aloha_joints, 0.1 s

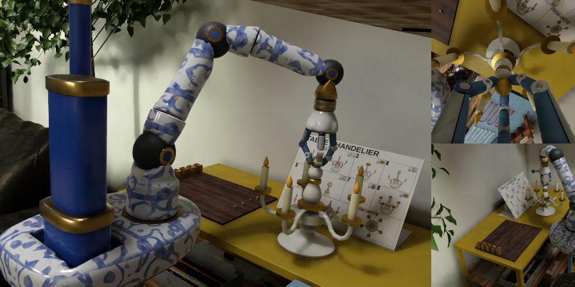R joints 3 25 -47 91 19 73 37, 424 -284 267, 0 0 -100, 0 -100 0, 23, tips 0 -19 146, 19 7 146, -15 12 145. Torso joints 508. Base. Camera -631 -772 582, 75 62 -25, 65 -76 7
[0.051, 0.442, -0.829, 1.583, 0.337, 1.266, 0.642, 0.16, 0.000, -0.019, 0.146, 0.019, 0.007, 0.146, -0.015, 0.012, 0.145, 0.508, 0.000, 0.000, 0.000]

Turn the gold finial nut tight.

[0.033, 0.457, -0.856, 1.586, 0.357, 1.264, 0.776, 0.06, 0.001, 0.002, 0.134, -0.011, -0.003, 0.128, 0.004, -0.007, 0.131, 0.508, 0.000, 0.000, 0.000]
